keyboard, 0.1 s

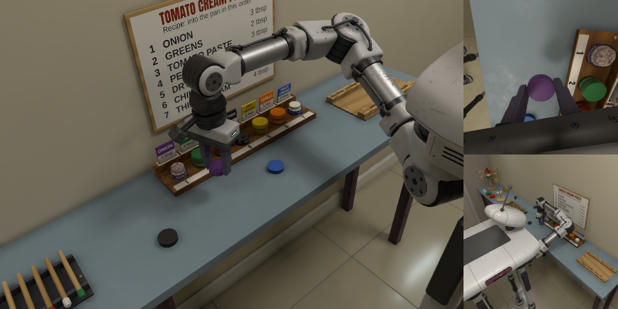R -79 571 663, 1 100 0, -83 1 56, 41. Base. Camera 1379, -5 63 77, 100 8 0

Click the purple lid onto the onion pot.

> a19 r1 w10 e4 x10
